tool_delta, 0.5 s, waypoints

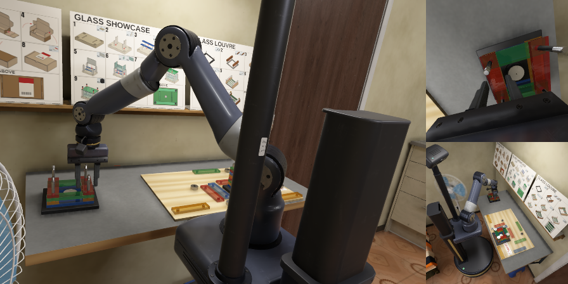R -342 405 838, -1 100 1, -89 0 -46, 39. Base. Camera 463, 3 26 97, 99 -14 0

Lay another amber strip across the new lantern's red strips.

R511463472499500520505 B500500500
